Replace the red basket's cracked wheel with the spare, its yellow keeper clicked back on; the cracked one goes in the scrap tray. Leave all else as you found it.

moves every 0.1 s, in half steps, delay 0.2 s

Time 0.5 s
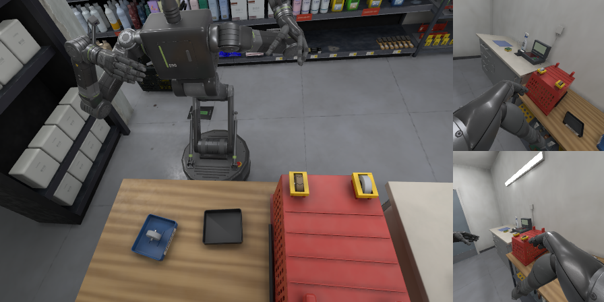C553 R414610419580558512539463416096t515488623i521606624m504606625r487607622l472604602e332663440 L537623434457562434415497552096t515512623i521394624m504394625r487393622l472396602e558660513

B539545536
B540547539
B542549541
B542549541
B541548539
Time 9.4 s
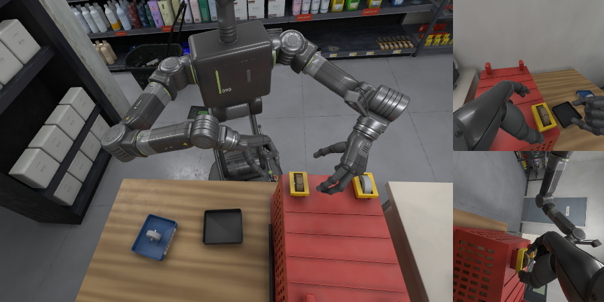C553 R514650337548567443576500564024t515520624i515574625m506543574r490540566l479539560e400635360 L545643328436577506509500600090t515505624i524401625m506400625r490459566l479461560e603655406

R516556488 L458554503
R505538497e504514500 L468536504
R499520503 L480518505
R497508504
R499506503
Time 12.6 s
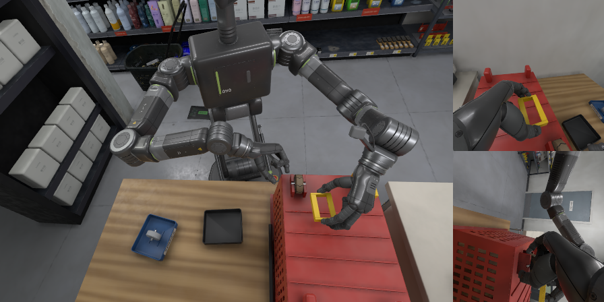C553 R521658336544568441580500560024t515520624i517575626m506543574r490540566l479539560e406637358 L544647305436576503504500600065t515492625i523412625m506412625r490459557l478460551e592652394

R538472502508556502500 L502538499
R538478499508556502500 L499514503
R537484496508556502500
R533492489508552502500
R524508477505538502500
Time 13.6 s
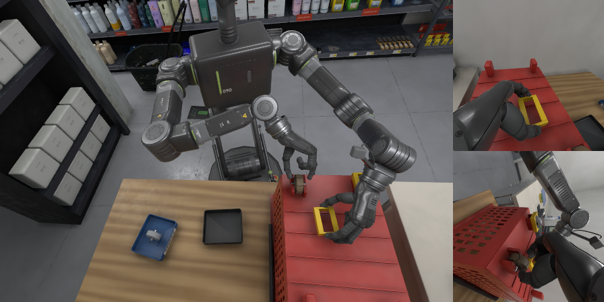C553 R534653331494577436600500490024t515520624i515574626m506543574r490540566l479539560e437627353 L547659300436577501502500600065t515492625i523412625m506412625r490458556l478459551e590656394

hold
hold
hold
hold
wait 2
L496496500
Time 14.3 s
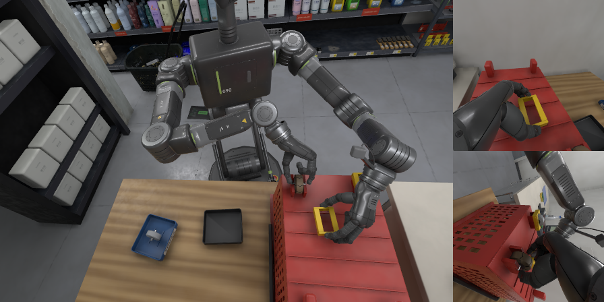C553 R534655329494577436600501491024t515520624i515574626m506543574r490540566l479539560e436628352 L547658300436577501502500600065t515492625i523412625m506412625r490458556l478459551e590656394

hold
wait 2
Rt500505500i500494500
hold
Rt500505500i500494500
Rt500504500i500494500
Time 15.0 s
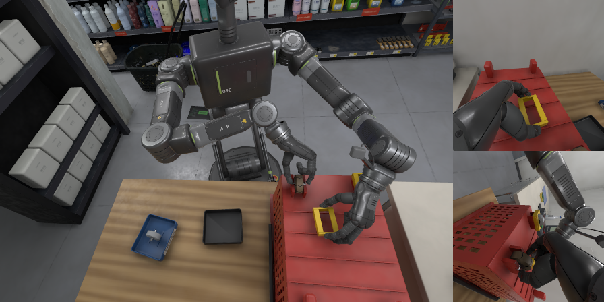C553 R534655329494577436600501491023t515521624i515573626m506543574r490540566l479539560e436628352 L547658300436577501502500600065t515492625i523412625m506412625r490458556l478459551e590656394

Rt500504500i500494500
Rt500504500i500494500
Rt500504500i501494500
Rt500504500i501494500
Rt500500499i500497499
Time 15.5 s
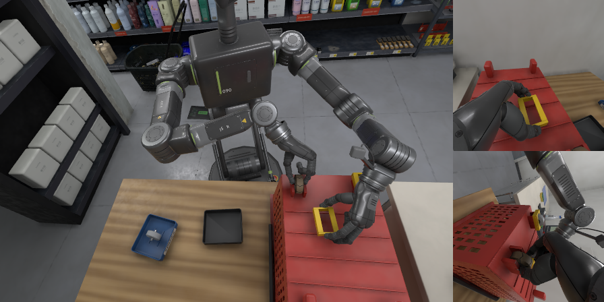C553 R534655329494577436600501491010t515528624i515563626m506543574r490540566l479539560e436628352 L547658300436577501502500600065t515492625i523412625m506412625r490458556l478459551e590656394

Rt502516495i503482493m500500498r500500498l500500499
Rt503533486i506467483m500500497r500500497l501500497
Rt506544477i509459475m500500497
R497486504i508460475m500500497r500500497l501501497
R497466504m500500497r500500497
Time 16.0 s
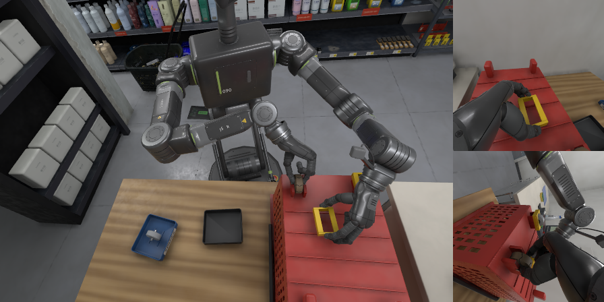C553 R534655329494577436600501491007t515530624i516559625m506543572r490540564l479539558e436628352 L547658300436577501502500600065t515492625i523412625m506412625r490458556l478459551e590656394

R484448500m500500497r500500497l500500498e489466501
R460440497t506541478i509459474m500500497r500500497l500500498
R429454492502500499500
R402482489t505539479m500500497r500501497l500501498 L495498503
R392512487502500499500
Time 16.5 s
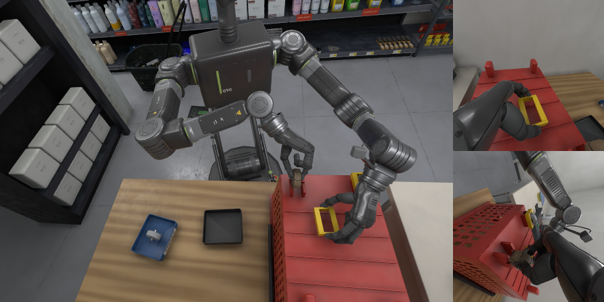C553 R529645329494576436600501491005t516532623i516561625m507544568r491540560l479540554e433623353 L547658300436577501502500600065t515492625i523412625m506412625r490458556l478459551e590655394

R395538488503500501500i510457474m500500497l500501498
R402556489504500500500m500500497r499501499
R409566489
R414574491e409540537
R420580492503500501500m500501499r500501499l500501499
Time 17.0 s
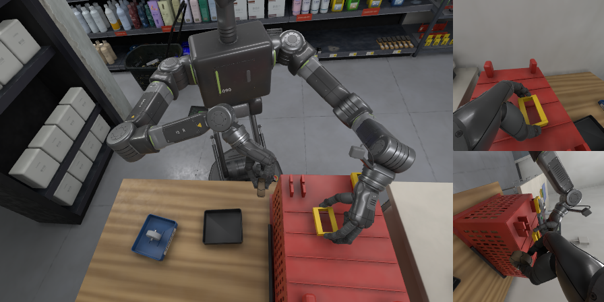C553 R504653325495578438600500491005t516532623i515561625m507544564r490541557l478541552e409629356 L547658300436577501502500600065t515492625i523412625m506412625r490458556l478459551e590655394

R424584492
R430590493504500500500
R434592493
R439594493
R442596494502500499500
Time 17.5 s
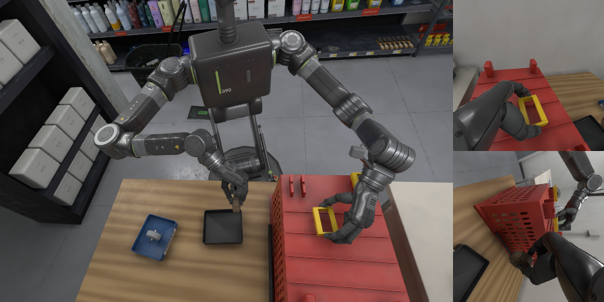C553 R484674323495580440600500491006t516532623i515561625m507545562r490542556l478542551e388639367 L547658300436577501502500600065t515492625i523412625m506412625r490458556l478459551e590656394

R444598495
R454588496503500501500
R466570496e484514520
R478546498e491506512
R489520501
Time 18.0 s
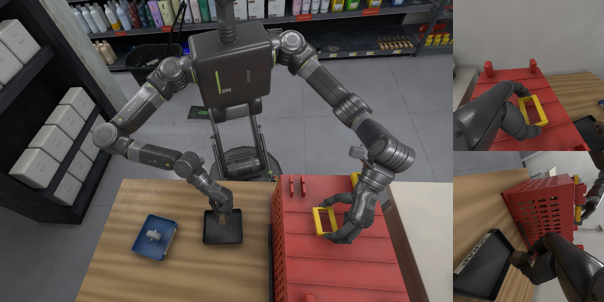C553 R471698321495581441600500491006t516532623i515561625m507545562r490542556l478542551e378648378 L547658300436577501502500600065t515492625i523412625m506412625r490458556l478459551e590656394

hold
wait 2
R501496502
R503496501
R503494501
Rt504539479i510457473r500501499
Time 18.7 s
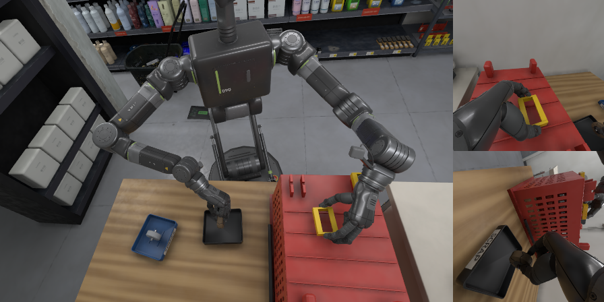C553 R469703321495581441600500491006t516532623i515561625m507545562r490542556l478542551e377649379 L547658300436577501502500600065t515492625i523412625m506412625r490458556l478459551e590655394

R501496502
hold
hold
R501516502
R501534502
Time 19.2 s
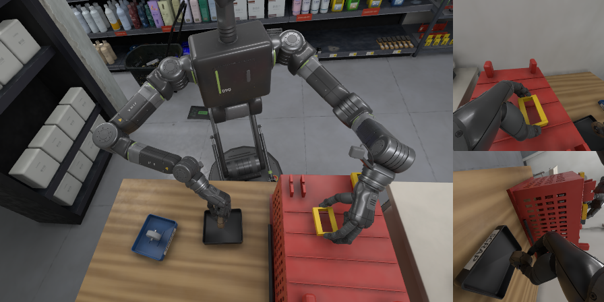C553 R469702320495581441600500491006t515532623i515561625m507545562r490543555l478542551e377649379 L547658300436577501502500600065t515492625i523412625m506412625r490458556l478459551e590655394

R500548504
R499546503499502498500
R499540503
R501528502500500500500
hold
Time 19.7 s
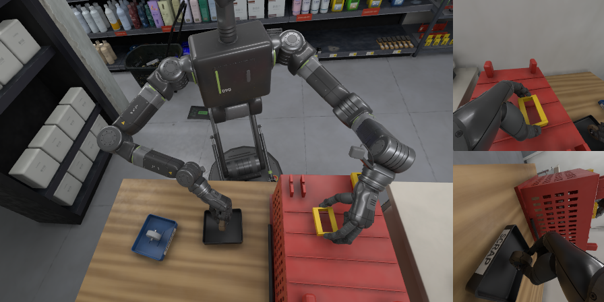C553 R469712321495581441600500491006t515532623i515561625m507545562r490543555l478542551e378653380 L547658300436577501502500600065t515492625i523412625m506412625r490458556l478459551e590655394

R501502502
hold
hold
Rt502521492i504476490
Rt501500500i500499500
Rt500499500i497501500
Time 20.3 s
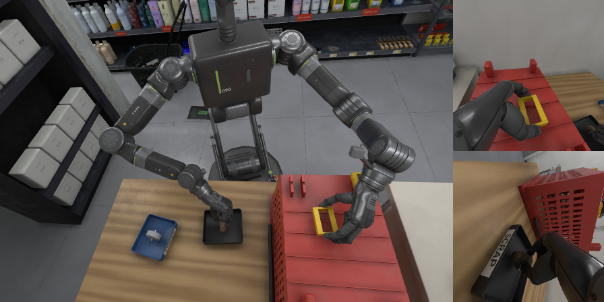C553 R469715321495581441600500491006t515532623i515561625m507545562r490543555l478542551e379655380 L547658300436577501502500600065t515492625i523412625m506412625r490458556l478459551e590655394

Rt502498500i492503499
Rt503499500
Rt502498500i499502500
Rt502492500i499508500m500499504r500499504l500498503
Rt503492501l500499503
